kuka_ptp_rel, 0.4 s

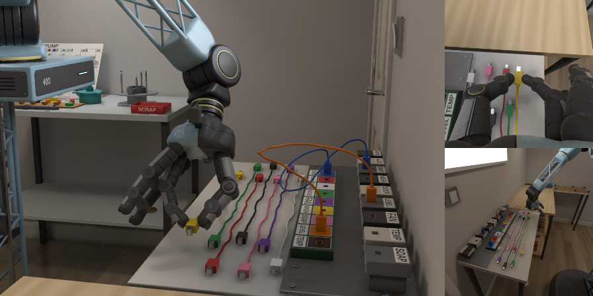R joints 60 58 46 114 76 -68 54, 598 -411 80, 1 -62 -78, -100 1 -2, 13, tips 0 -21 176, 30 104 172, 0 16 178, -30 106 170. Torso joints 596. Base. Camera 799 -1277 394, -17 96 -22, 98 17 0

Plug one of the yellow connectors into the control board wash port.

PTP_REL {A1 6.12, A2 -5.48, A3 9.69, A4 -4.53, A5 17.24, A6 2.34, A7 -16.87}
GRIP(0.2)
SET_thumb({thumb_x 0.0, thumb_y 5.5, thumb_z -2.0})
SET_index({index_x 0.0, index_y -3.9, index_z 1.9})
SET_middle({middle_x 0.0, middle_y -8.2, middle_z -3.6})
SET_ring({ring_x 0.0, ring_y -7.4, ring_z 3.9})
